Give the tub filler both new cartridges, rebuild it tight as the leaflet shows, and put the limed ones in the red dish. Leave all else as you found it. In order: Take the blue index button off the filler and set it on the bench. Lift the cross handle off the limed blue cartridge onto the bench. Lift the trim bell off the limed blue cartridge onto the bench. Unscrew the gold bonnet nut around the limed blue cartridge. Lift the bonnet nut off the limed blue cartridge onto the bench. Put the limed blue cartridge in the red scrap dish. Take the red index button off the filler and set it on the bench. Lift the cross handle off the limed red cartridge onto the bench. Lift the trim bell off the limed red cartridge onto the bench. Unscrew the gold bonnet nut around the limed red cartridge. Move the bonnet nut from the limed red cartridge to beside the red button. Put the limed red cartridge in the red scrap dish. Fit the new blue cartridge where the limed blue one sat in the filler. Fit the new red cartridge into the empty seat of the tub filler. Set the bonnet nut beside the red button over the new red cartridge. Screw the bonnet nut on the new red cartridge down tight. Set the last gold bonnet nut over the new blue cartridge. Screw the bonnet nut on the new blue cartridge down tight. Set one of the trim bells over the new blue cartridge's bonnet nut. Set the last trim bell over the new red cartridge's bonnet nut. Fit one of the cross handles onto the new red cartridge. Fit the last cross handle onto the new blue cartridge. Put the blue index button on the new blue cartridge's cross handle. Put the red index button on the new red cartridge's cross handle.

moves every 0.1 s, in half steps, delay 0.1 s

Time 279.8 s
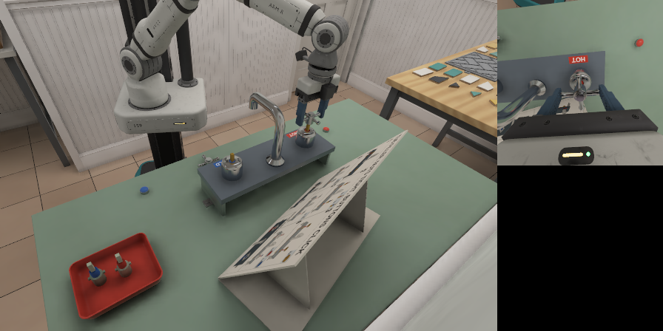C543 R553612418500600500583500556072e473536463

R500508500
R499508502
R500510500
R500510500
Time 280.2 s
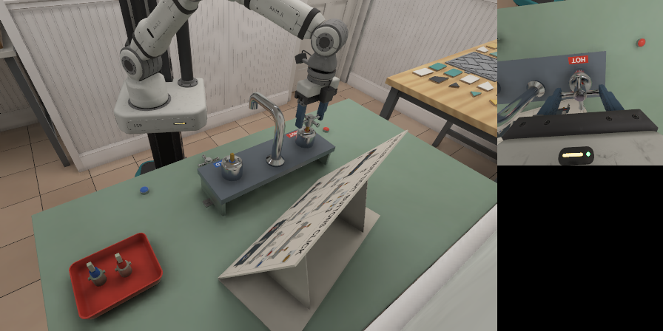C543 R553614418500600500583500556072e473536463

R500510500
R499510502
R499510502
R500510500
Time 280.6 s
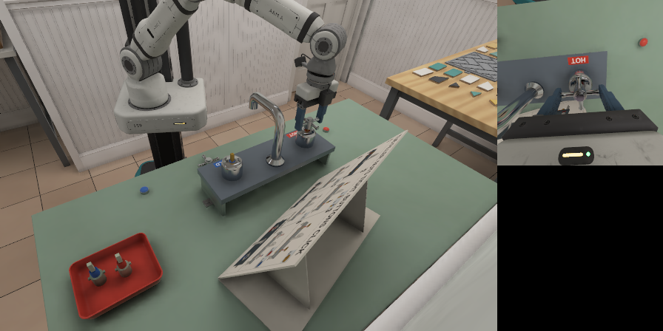C543 R553616418500600500583500556072e473537463

R500508500
R500508500
R500510500
R500508500
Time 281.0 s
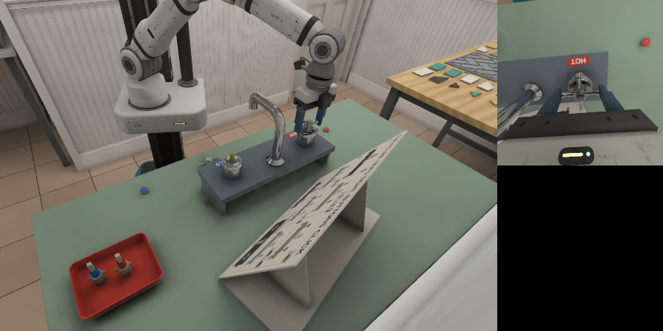C543 R553618418500600500583500556072e474537462

hold
hold
R500502500
R500500500500500500519
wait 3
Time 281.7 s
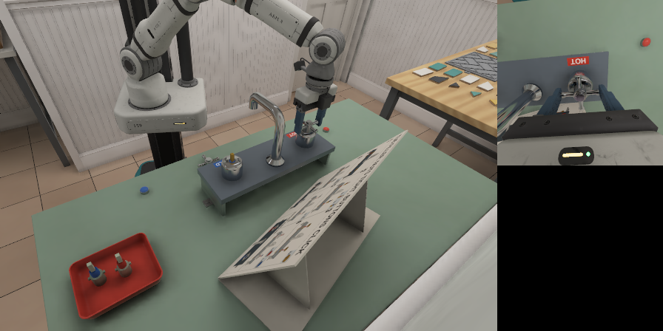C543 R553619418500600500583500556075e474537462

hold
hold
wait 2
R500468500
R498436501
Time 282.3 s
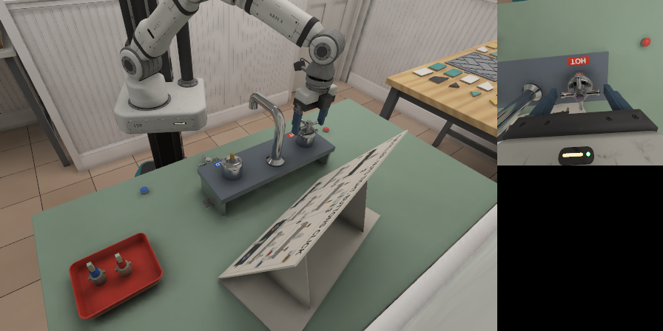C543 R553619418500600500583500556091e474537462

R487410509
R473402515
R456404522
R437414529
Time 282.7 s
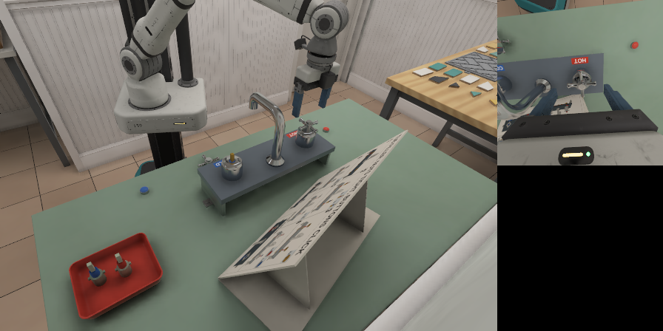C543 R550602420500600500583500556091e469532465

R421430532
R408444533
R401464530
R394482526
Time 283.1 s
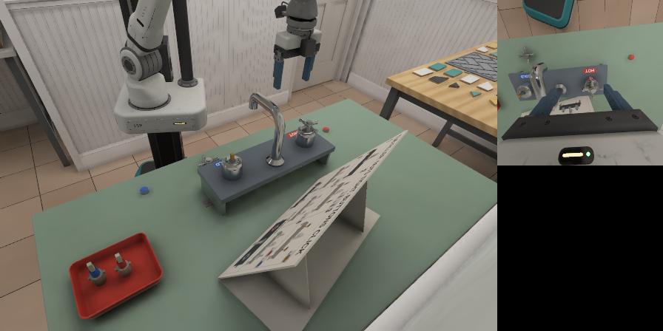C543 R534586426501600500583500556091e453520473

R392504517
R391522508
R398540498
R405554488
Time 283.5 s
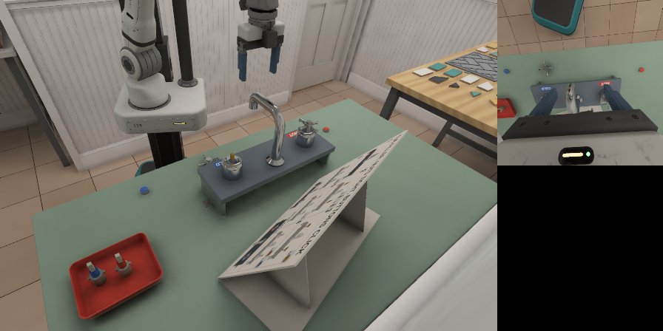C543 R511586430501600500583500556091e435511482

R417568477
R428578468
R439584460
R446588456
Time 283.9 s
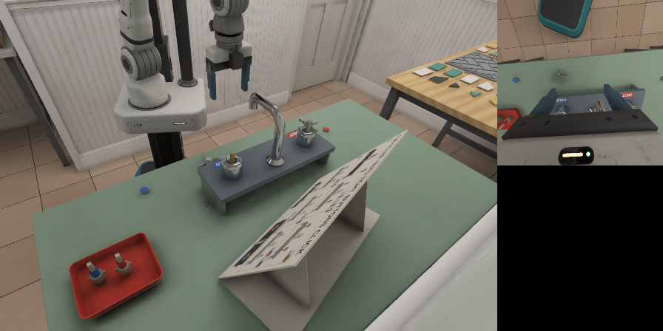C543 R493600425501600500583499556091e427509483

R456592453
R465594452
R473596450
R479594452
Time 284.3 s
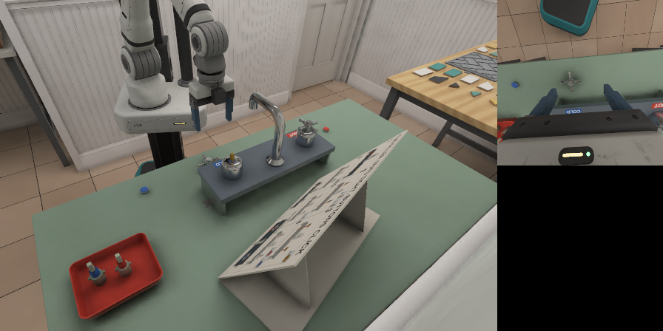C543 R483620415500600500583500556091e431512475

R488578463
R494558477
R497532491
hold
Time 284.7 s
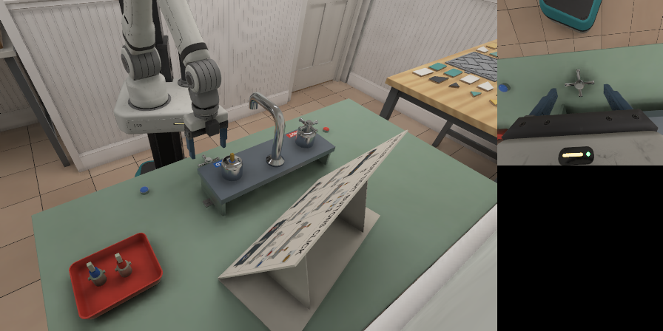C543 R480637407500600500583500556091e437517463

R500500500500500500500
hold
hold
hold
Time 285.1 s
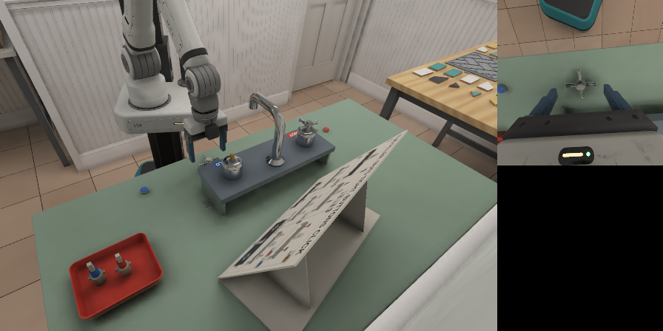C543 R480638407500600500583500556091e438518462

hold
R500522500
R500544500
R500552500
R500542500
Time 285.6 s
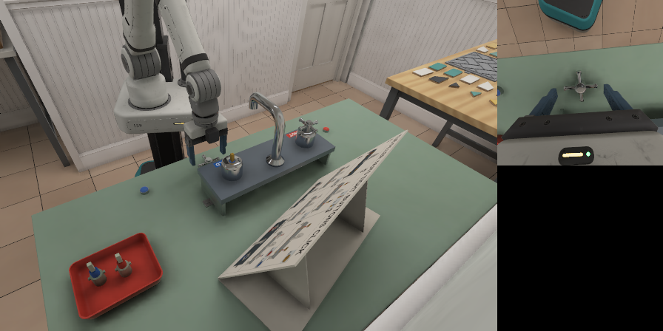C543 R480643407500600500583500556091e440519460

R500524500
hold
hold
R500498500500500500460
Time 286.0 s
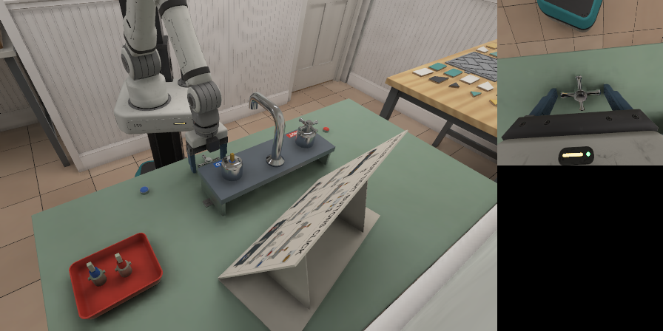C543 R480649407500600500583500556091e442521457

R500500500500500500460
R500500500500500500460
R500500500500500500460
R500500500500500500460
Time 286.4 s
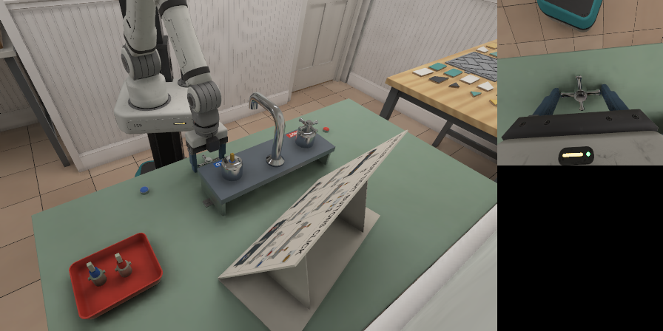C543 R480649407500600500583500556077e442521457

R500500500500500500490
R500500500500500500490
R500500500500500500490
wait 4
R500474500500500500507
R501444498
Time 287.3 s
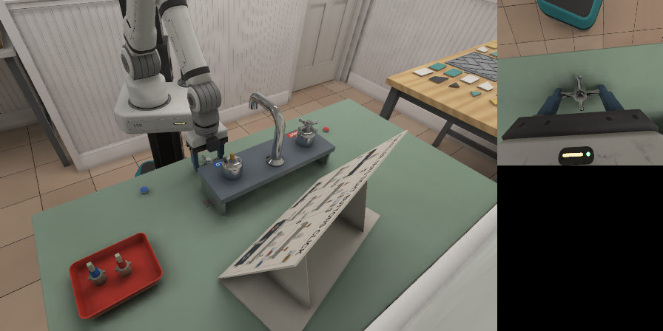C543 R480649407500600500583500556071e442521457

R504418495
R510406488
R517402478
R521406471
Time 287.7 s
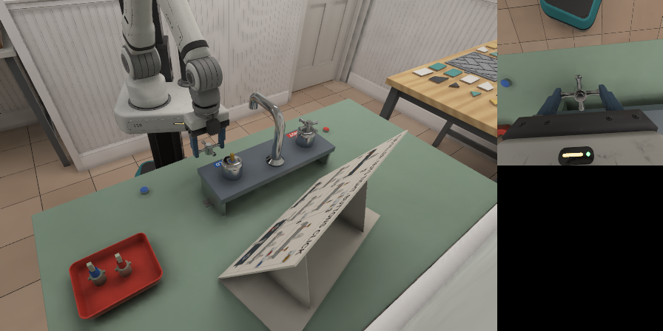C543 R481631405500600500583500556072e437517463

R529414461
R536420450500500500507
R543432440
R548448433
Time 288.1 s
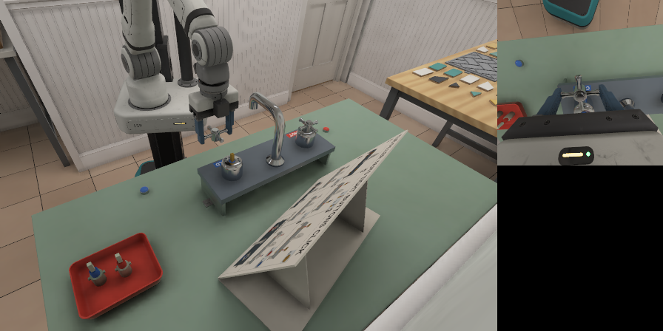C543 R488613396500600500583500556072e436516464

R548474433
R543496442
R528516463
R514526481
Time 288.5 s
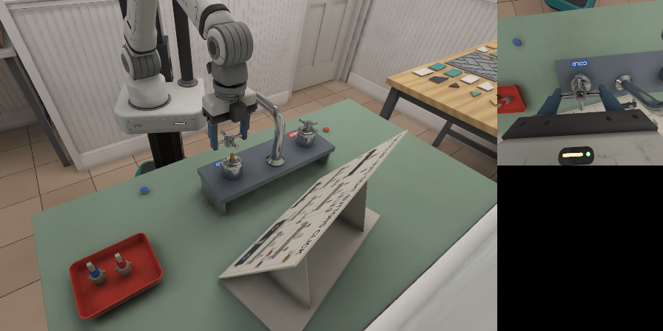C543 R498608383500600501583500556072e443522455

R504520495
hold
hold
R500498500
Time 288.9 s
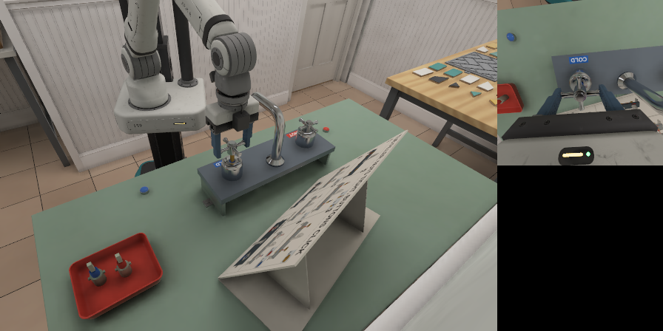C543 R499612382500600500583500556072e445525452

hold
hold
R499500502500500500490
R499504502
R500508500
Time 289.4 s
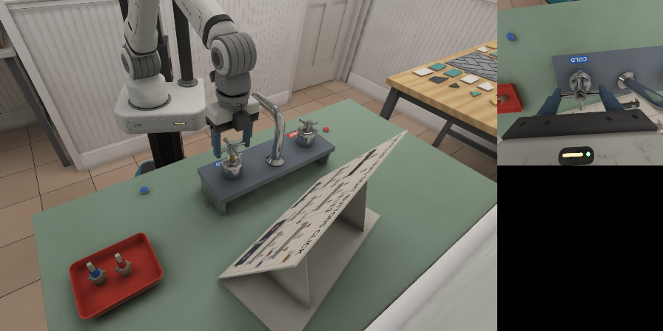C543 R499612382500600500583500556072e445525452

R500510500
R500510500
R500508500
R499510502
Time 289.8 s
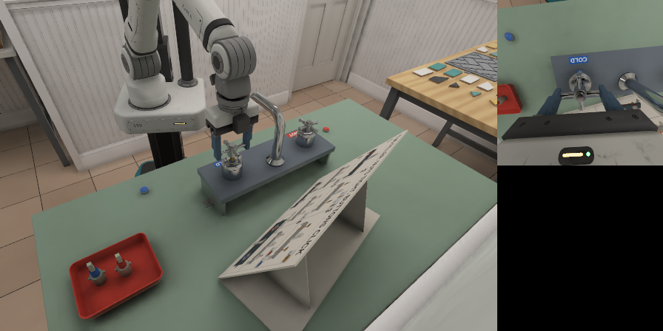C543 R499614381500600500583500556072e446525452

R499510502
R499510502
R499510502
R499510502
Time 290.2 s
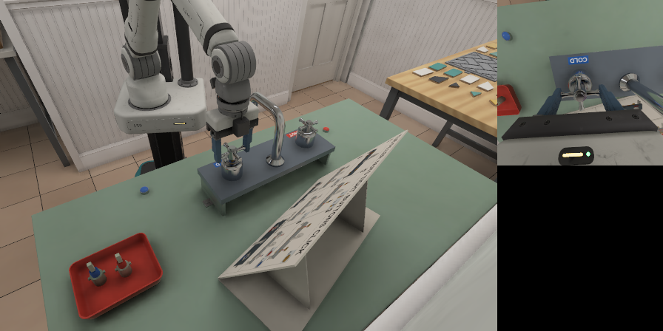C543 R499616381500600500583500556072e446525451

R499510502
R499510502
R499510502
R499508502
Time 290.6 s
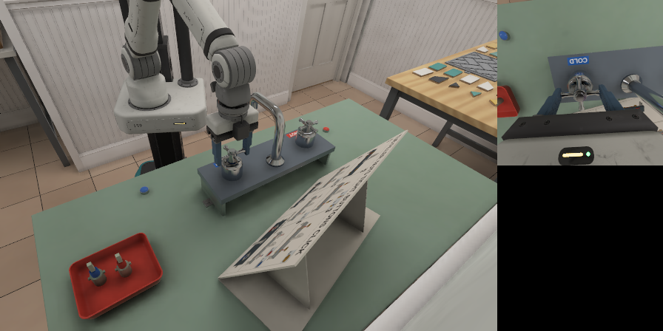C543 R499618381500600500583500556072e446526451

hold
R499506502
hold
hold
R499502502
R499500502500500500519
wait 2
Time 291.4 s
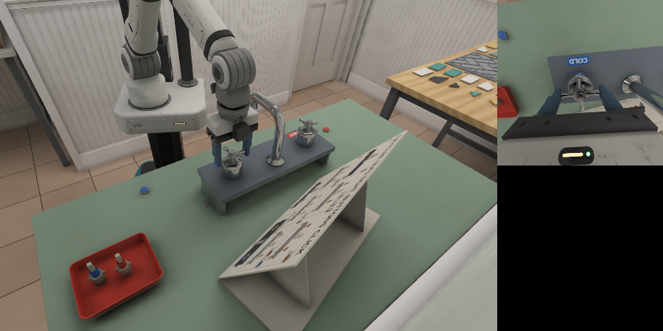C543 R499619381500600500583500556072e447526451

hold
hold
hold
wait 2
R498476499
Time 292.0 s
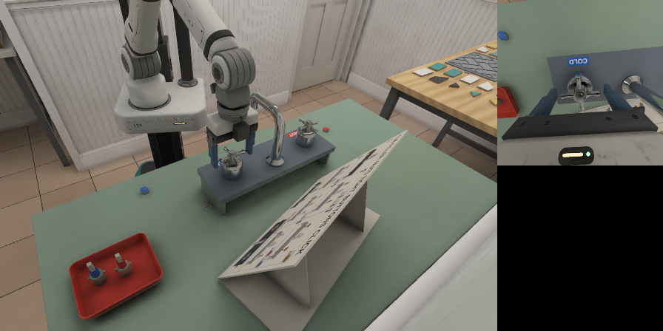C543 R499619382500600500583500556091e447526451

R496454499500500500460
R485450500500500500460
R471462499500500500460
R442476499500500500463
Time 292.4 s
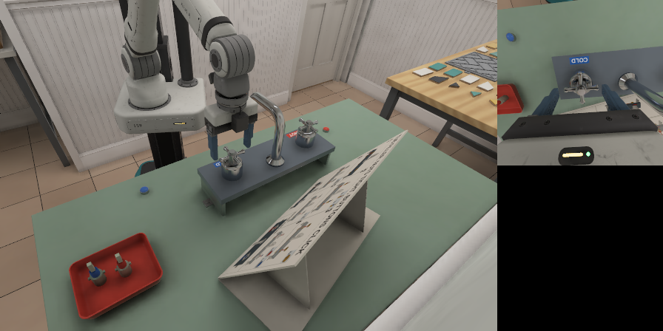C543 R498613382500600500583500556083e445524452

R415488497
R401498497
R399508496
R399518496
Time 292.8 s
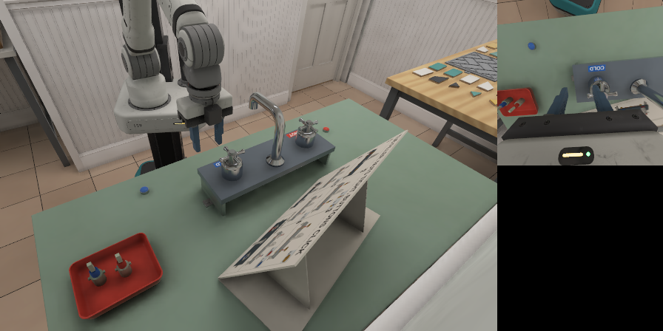C543 R482609381501600500583500556043e436519456

R401526497
R403534497
R407540497
R413550497
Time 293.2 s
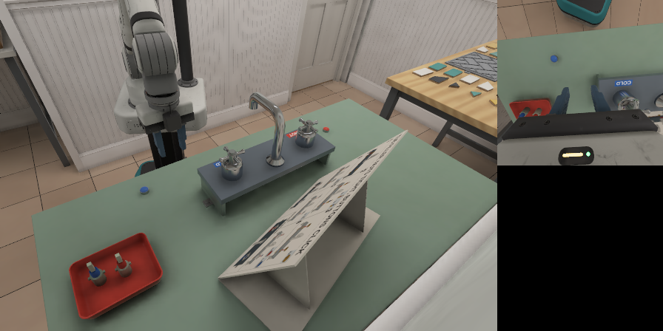C543 R460614380501600500583499556042e427517458

R420560496
R432570498
R446576498
R467570498
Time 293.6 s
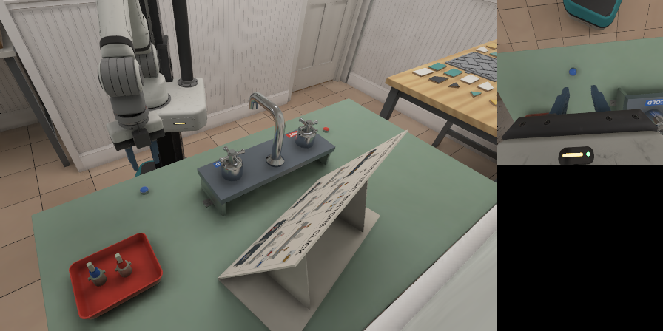C543 R443627379501600500583499556042e423517455

R485554500
R496528501
R500508500
R500500500
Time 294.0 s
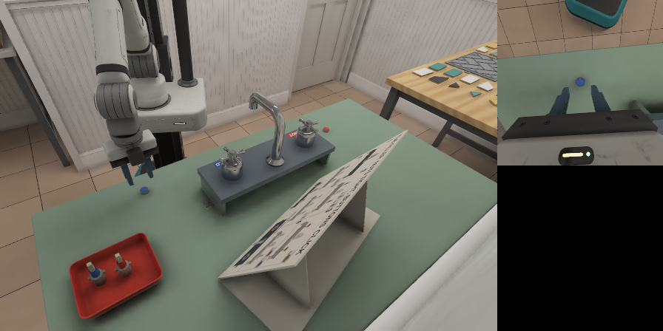C543 R439638379500600500583500556042e422520449

hold
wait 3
R500524500
R500550500
R500558500
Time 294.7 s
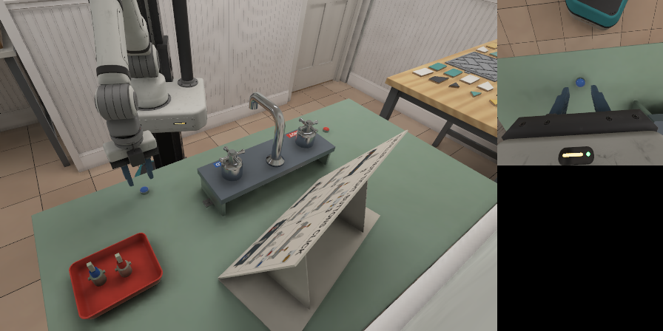C543 R439639379500600500583500556042e422521448

R500548500
R499528502500500500500
hold
hold
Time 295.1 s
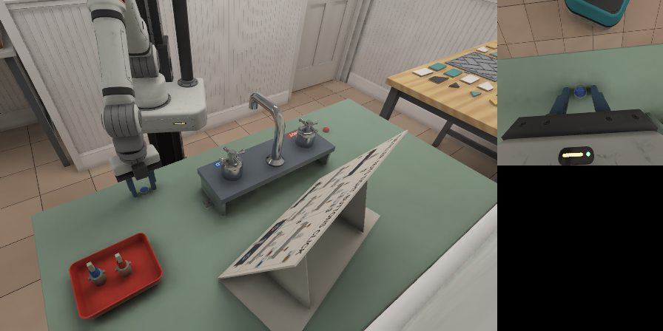C543 R438650379500600500583500556042e424525442

R500498500500500500492
hold
hold
hold
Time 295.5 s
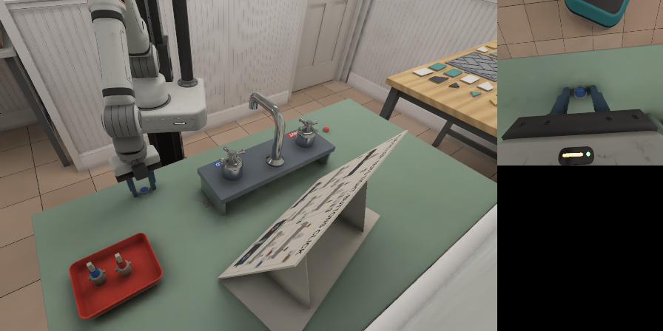C543 R438650379500600500583500556040e424525442

R500500500500500500492
hold
R500500500500500500492
hold
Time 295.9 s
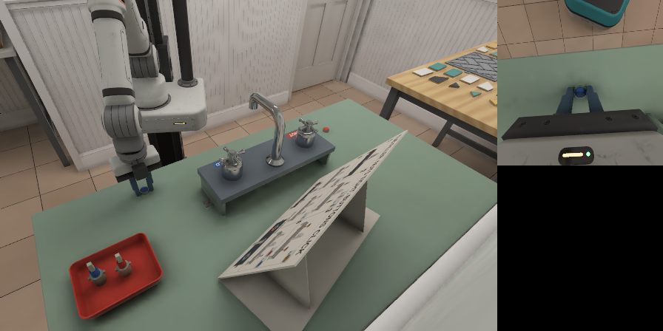C543 R438650379500600500583500556024e424525442

hold
hold
R500500500500500500492
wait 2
R502470501500500500506
R506438500
R518414501
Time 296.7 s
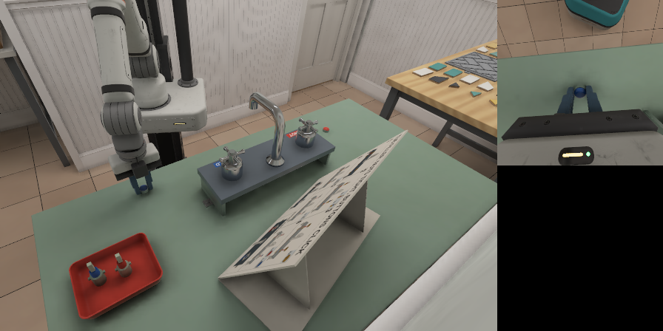C543 R439648379500600500583500556023e424524443

R533406502
R552408501
R566416503
R580428504
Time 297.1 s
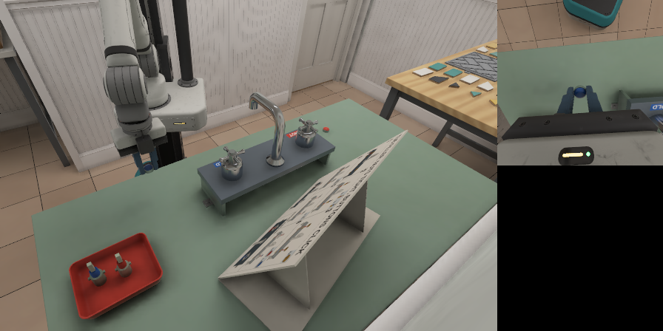C543 R445629379500600500583500556024e424518453

R589438504
R597452505500500500500
R601460504
R606468503
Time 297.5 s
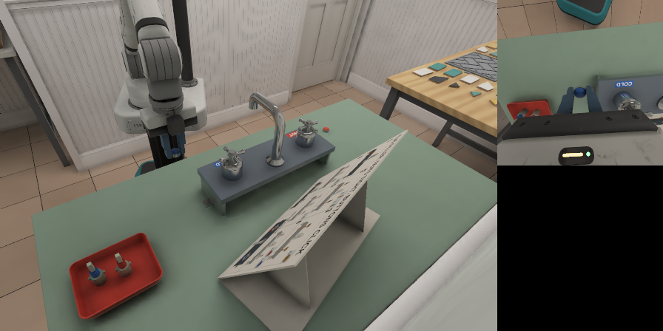C543 R464615380500600500583500556024e430518457

R606474503
R605482505
R599490503
R579500503
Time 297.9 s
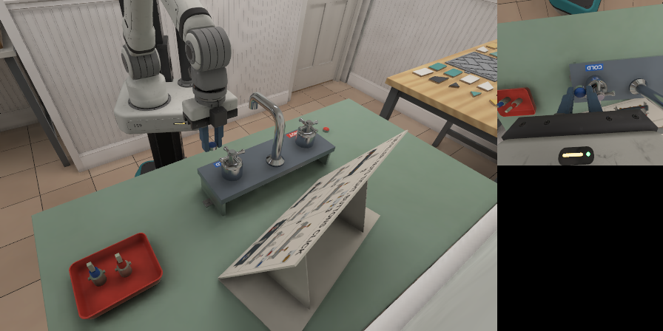C543 R489609381499600500583500556024e439521455

R552508501
R525506501
hold
hold
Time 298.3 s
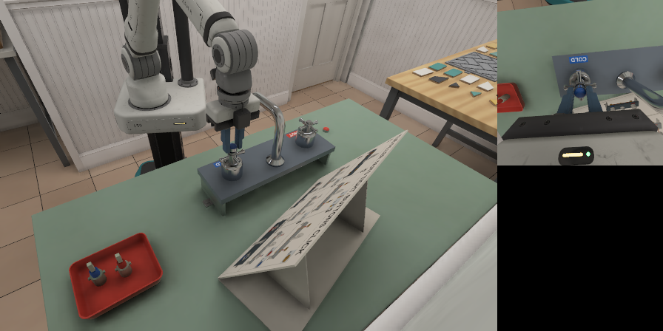C543 R499610382500600500583500556024e445525452

hold
hold
R500508500500500500492
R500516500
R500518500
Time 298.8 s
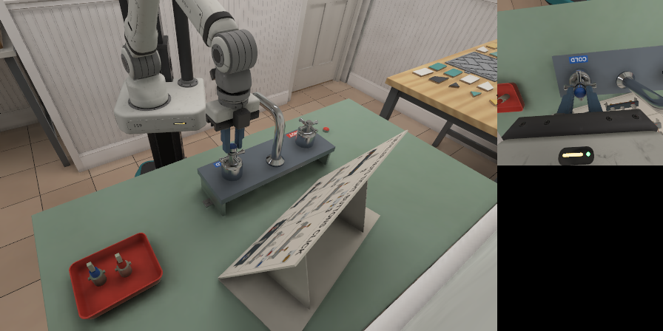C543 R499611382500600500583500556024e445525452

R498514499
R498510499
R500512500
hold
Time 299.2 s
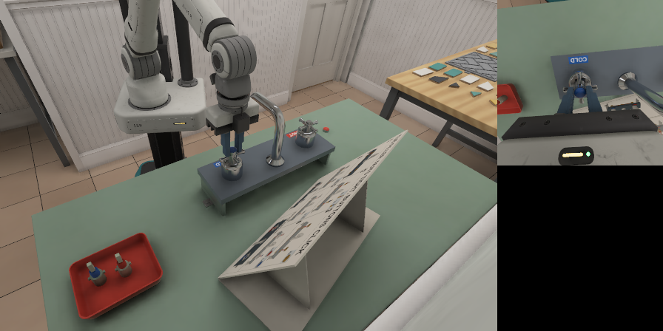C543 R499613382500600500583500556023e446525452

R500512500
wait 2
R500502500
R500496500
R500494500
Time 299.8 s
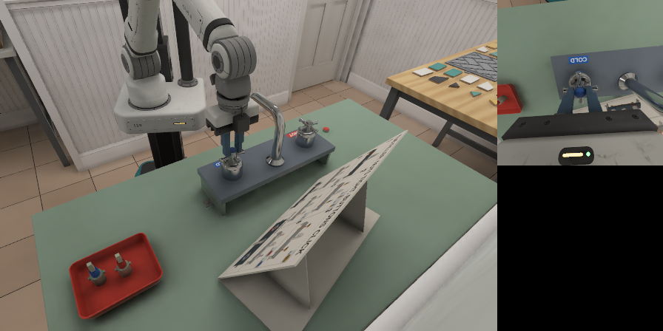C543 R499613382500600500583500556023e446525452

hold
hold
R500496500
R500498500500500500519
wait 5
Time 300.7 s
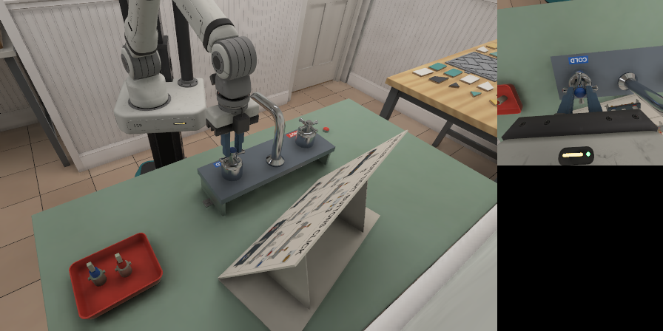C543 R499613381500600500583500556027e446525452

hold
hold
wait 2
R499472502
R501438502
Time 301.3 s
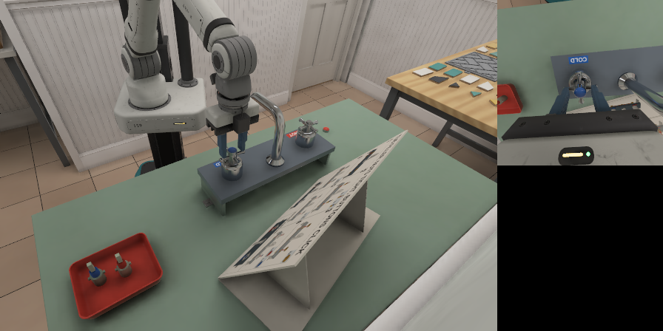C543 R499613381500600500583500556042e446525452

R509410511
R521402521
R539410535
R554422550
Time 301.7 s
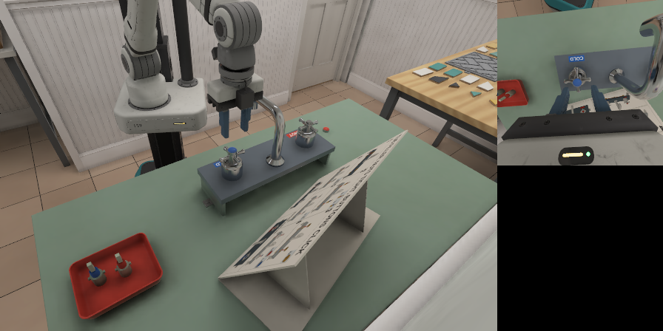C543 R501597384500600500583500556042e444522456

R565442562500500500500
R573462570
R580480575
R581494577
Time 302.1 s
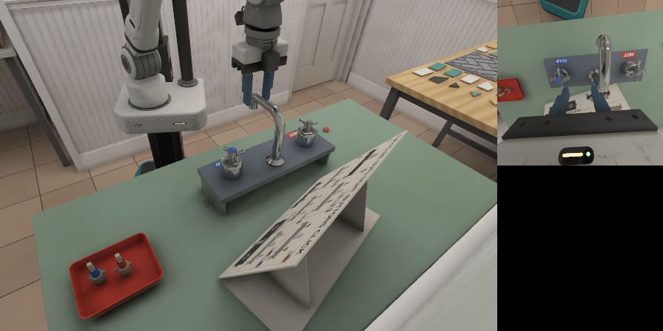C543 R514584396500600500583500556042e448521461

R581508577
R582516575
R580524575
R578530574
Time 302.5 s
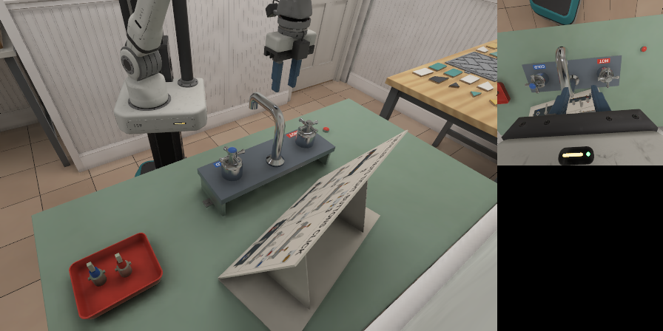C543 R529584411500600500583500556042e456523466

R578536574
R576542571
R575548571
R573550568
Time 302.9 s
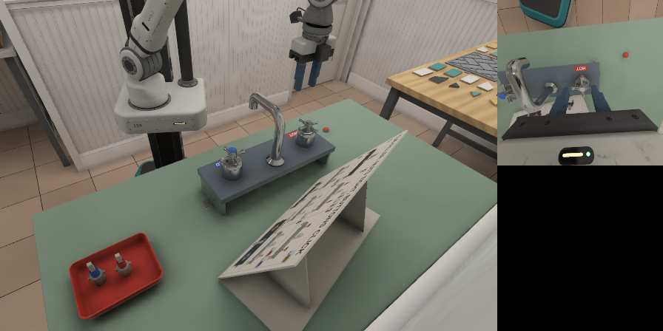C543 R548592429499600500583501556042e465527470

R571554568
R568560565
R564566564
R563570559
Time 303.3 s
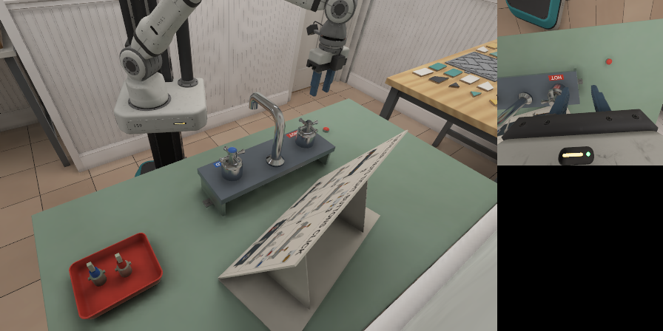C543 R562602442499600500583501556042e476535474

R560576556
R555580552
R549588546
R539592537
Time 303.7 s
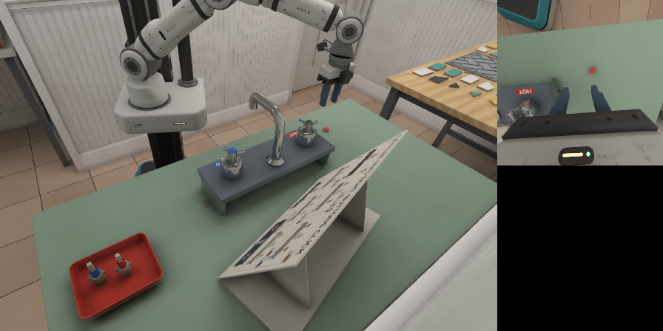C543 R576620456499600500583501556042e488545478

R525580522
R511560512
R503534505
hold
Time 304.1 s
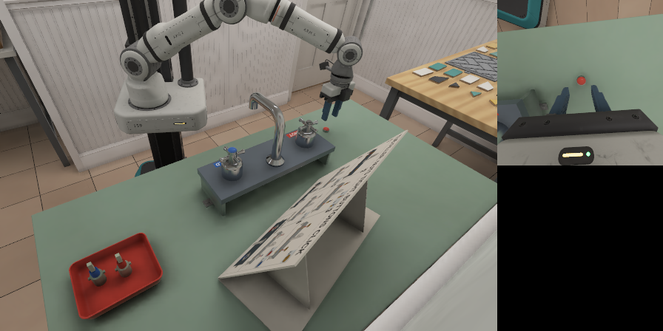C543 R582637461499600500583500556042e494554479

hold
hold
hold
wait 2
R500524500
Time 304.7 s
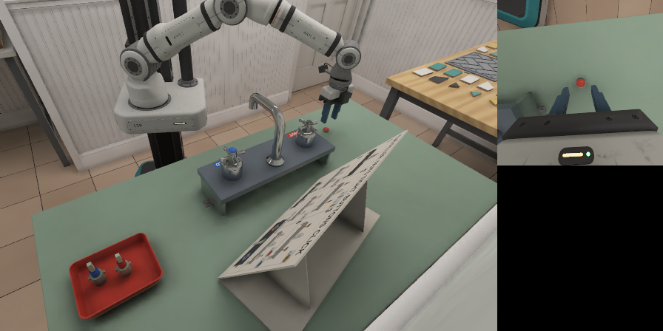C543 R582638461500600500583500556042e495554479

R500548500
R500558500
R500548500
R500528500
